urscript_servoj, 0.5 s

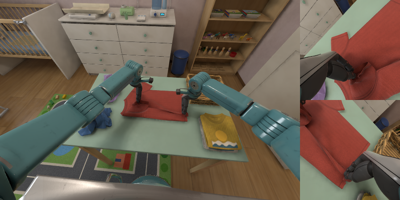R joints 61 25 -68 74 55 -82 44, 503 -158 813, -53 1 -85, 85 0 -53, 0, tips 13 42 124, 21 45 124, 5 51 125. L joints 61 2 -44 43 31 -86 31, 561 116 817, -53 1 -85, -85 -8 53, 0, tips 15 -43 125, 22 -53 126, 7 -52 126. Torso joints 326. Base. Camera 137 6 1374, 61 5 -79, 9 -100 0
servoj([1.0648, 0.4392, -1.1813, 1.2829, 0.9549, -1.4337, 0.7655]) # right
rq_move(255) # right
set_thumb([0.013, 0.042, 0.124]) # right
set_index([0.021, 0.045, 0.124]) # right
set_middle([0.005, 0.051, 0.125]) # right
servoj([1.0725, 0.0377, -0.7759, 0.7578, 0.5410, -1.4933, 0.5407]) # left
rq_move(255) # left
set_thumb([0.015, -0.043, 0.125]) # left
set_index([0.022, -0.053, 0.126]) # left
set_middle([0.007, -0.052, 0.126]) # left
set_torso([0.326])
set_base([0.000, 0.000, 0.0000])

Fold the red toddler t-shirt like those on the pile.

servoj([1.0701, 0.4335, -1.1794, 1.2671, 0.9568, -1.4326, 0.7556]) # right
rq_move(212) # right
set_thumb([0.015, 0.024, 0.125]) # right
set_index([0.022, 0.067, 0.127]) # right
set_middle([0.004, 0.068, 0.125]) # right
servoj([1.0896, 0.0236, -0.7741, 0.7175, 0.5410, -1.4783, 0.5285]) # left
rq_move(204) # left
set_thumb([0.015, -0.024, 0.125]) # left
set_index([0.021, -0.070, 0.127]) # left
set_middle([0.005, -0.069, 0.125]) # left
set_base([0.000, 0.000, 0.0001])
